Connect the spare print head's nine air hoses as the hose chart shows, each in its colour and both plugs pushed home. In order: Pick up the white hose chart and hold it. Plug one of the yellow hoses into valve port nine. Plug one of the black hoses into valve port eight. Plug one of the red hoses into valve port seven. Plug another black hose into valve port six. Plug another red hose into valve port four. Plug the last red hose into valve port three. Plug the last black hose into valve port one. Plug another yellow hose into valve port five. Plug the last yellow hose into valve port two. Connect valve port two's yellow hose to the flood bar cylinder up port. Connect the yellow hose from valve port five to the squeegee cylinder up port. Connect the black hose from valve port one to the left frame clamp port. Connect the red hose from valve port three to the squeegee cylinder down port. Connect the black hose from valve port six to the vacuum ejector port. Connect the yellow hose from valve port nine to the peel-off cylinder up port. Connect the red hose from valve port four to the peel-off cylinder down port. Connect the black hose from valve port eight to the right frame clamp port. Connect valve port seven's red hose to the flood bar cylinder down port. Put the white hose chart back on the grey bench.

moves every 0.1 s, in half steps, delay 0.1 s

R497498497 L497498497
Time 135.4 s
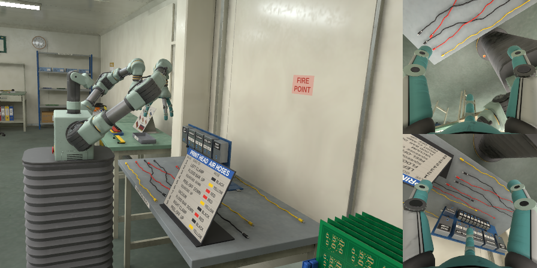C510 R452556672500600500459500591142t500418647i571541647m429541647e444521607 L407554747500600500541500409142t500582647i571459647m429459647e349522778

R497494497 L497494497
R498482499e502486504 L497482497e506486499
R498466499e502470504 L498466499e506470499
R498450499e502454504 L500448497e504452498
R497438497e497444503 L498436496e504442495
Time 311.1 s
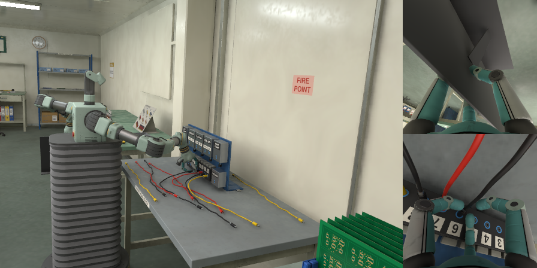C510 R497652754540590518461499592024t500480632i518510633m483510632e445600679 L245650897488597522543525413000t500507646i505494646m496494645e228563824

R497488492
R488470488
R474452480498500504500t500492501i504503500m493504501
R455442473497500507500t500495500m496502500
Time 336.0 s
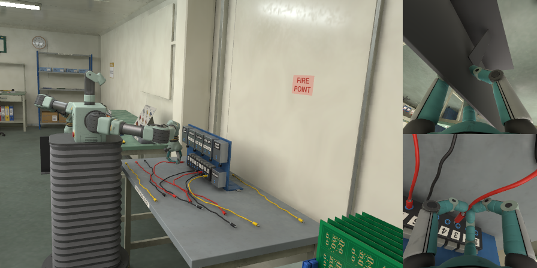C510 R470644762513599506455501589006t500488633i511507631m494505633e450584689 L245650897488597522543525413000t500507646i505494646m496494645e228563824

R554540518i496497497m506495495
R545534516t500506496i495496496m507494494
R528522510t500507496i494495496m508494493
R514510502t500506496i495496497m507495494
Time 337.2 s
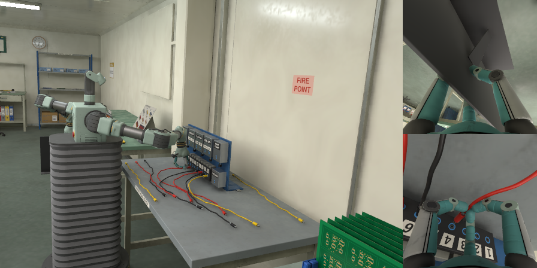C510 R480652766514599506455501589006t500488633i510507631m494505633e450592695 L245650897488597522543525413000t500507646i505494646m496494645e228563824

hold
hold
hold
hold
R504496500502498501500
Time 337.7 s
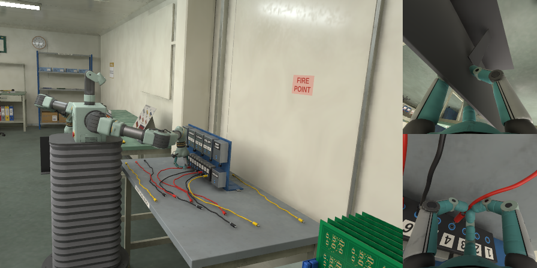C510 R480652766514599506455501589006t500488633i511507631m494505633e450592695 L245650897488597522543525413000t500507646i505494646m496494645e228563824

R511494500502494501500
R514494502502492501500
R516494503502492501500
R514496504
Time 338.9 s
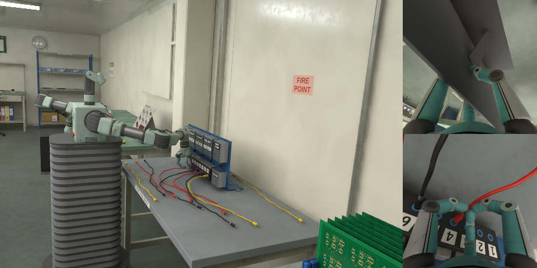C510 R485653769513599508450500587006t500488633i511507631m494505633e450593699 L245650897488597522543525413000t500507646i505494646m496494645e228563824

R511494500t500506497i496496497m506495495
Rt500506496i495496496m507495494
Rt500507496i494495496m508494494
Rt500508495i493495495m509494492
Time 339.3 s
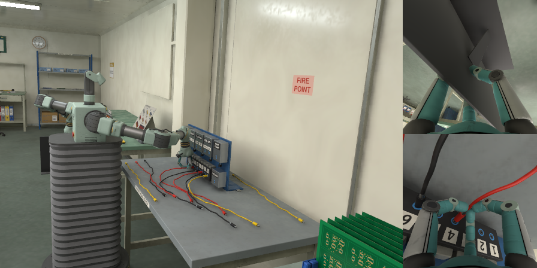C510 R486652769513599508451500587005t500488633i510507631m494505633e450593700 L245650897488597522543525413000t500507646i505494646m496494645e228563824

Ri492494494m510493491
Rt500509495i491494494
R503496497t500509494
R503498497502500495500t500513491i486491489m516489485
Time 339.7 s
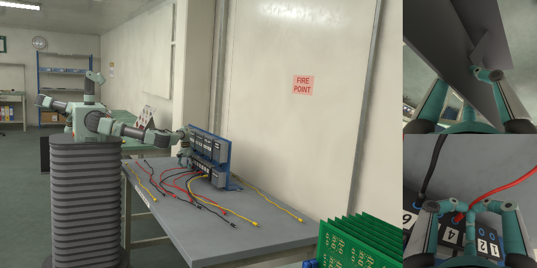C510 R486652769513599508451500587005t500488633i510507631m494505633e450593700 L245650897488597522542525413000t500507646i505494646m496494645e228563824

R503498497507500484500t500518486i480487482m521486477
R503498497511500474500i481487481m522486476
R506498496514500469500t500518486i484487483
R506498496515500467500
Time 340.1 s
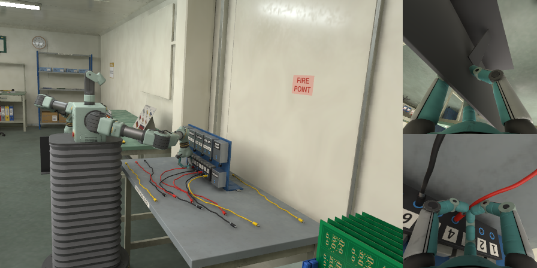C510 R486653769520597511450501587002t500489632i506507630m495505632e450594697 L245650897488597522543525413000t500507646i505494646m496494645e228563824

R506498496517500468500t500518486
R507498499514500473500
R511496500
R514496502504500491500
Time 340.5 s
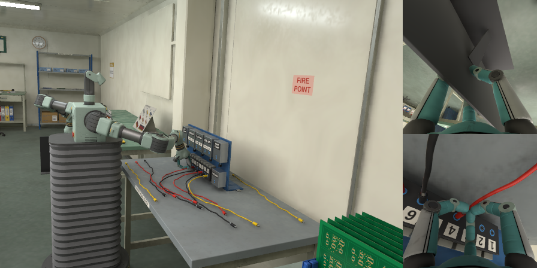C510 R487653770538591519450502587002t500490632i506507630m495505632e448599690 L245650897488597522543525413000t500507646i505494646m496494645e228563824

R518494504
R521496503i483487483
R523494504
R523494504
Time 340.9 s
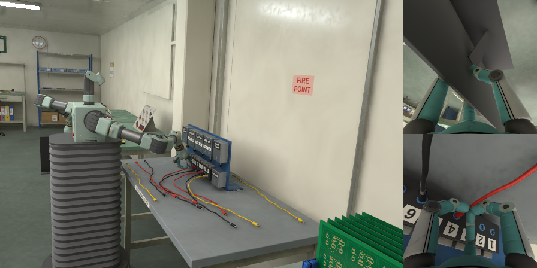C510 R488653770539590520450502587002t500490632i506507630m495505632e448599690 L245650897488597523543525413000t500507646i505494646m496494645e228563824

Ri483486482
hold
hold
R517496501
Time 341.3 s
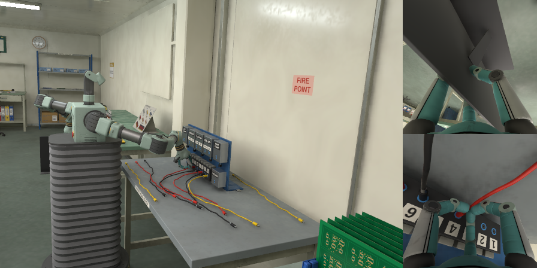C510 R489653770539590520450502587002t500490632i506507630m495505632e448599691 L245650897488597523543525413000t500507646i505494646m496494645e228563824

R519496502
R521492503
R523490502
R524492500
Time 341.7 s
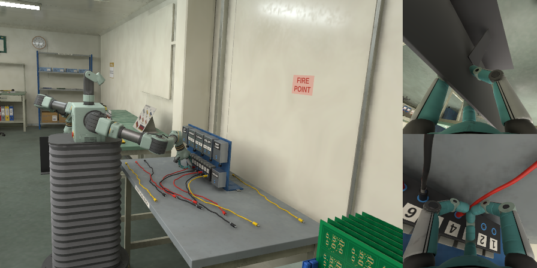C510 R489653770539590520450502587002t500490632i506507630m495505632e448599691 L245650897488597523543525413000t500507646i505494646m496494645e228563824

R525494498
R525498498
R524500500
R523502502
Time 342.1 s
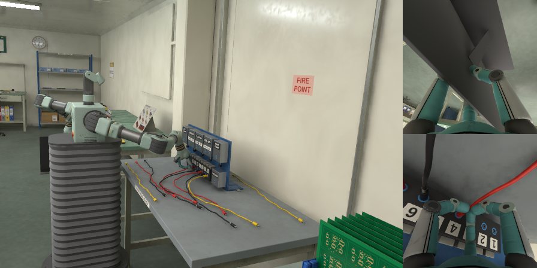C510 R489653770539590520450502587002t500490632i506507630m495505632e448599691 L245650897488597523543525413000t500507646i505494646m496494645e228563824

R523504504
R521502507
R520502509
R519498511
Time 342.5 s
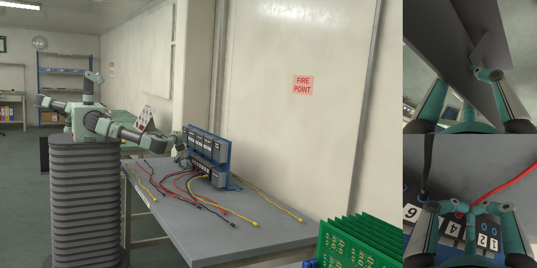C510 R489653770540590520450502587001t500490632i506507630m495505632e448599691 L244650897488597523543525413000t500507646i505494646m496494645e228563824

R519494511
R520492509
R521490507
R523492504
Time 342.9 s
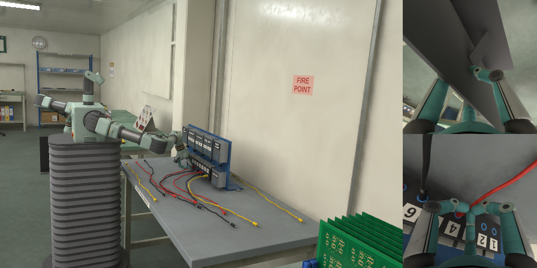C510 R489653771539590520451502587001t500490632i506507630m495505632e448599691 L245650897488597523543525413000t500507646i505494646m496494645e228563824

R523496502
hold
hold
hold
